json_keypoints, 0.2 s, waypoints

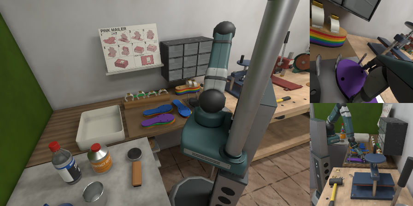R 133 -489 936, 19 -3 -98, -15 -99 0, 69, tips 15 -11 123, 15 103 125, 6 44 74. Base. Camera -8 611 1581, 44 -72 -54, -87 -48 -6
{"arm": {"points": [110.0, -485.4, 1053.7, 140.1, -445.2, 936.0, 126.3, -533.3, 936.1], "thumb": [15.0, -11.0, 123.3], "index": [15.4, 102.6, 124.7], "middle": [6.4, 43.8, 73.7]}, "base": [0.0, 0.0, 0.000]}

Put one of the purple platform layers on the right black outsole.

{"arm": {"points": [109.7, -485.4, 1053.7, 140.0, -445.5, 936.0, 126.4, -533.0, 936.1], "thumb": [15.4, -11.8, 123.4], "index": [15.3, 104.9, 123.7], "middle": [6.4, 43.9, 73.8]}, "base": [-0.1, 0.0, 0.000]}
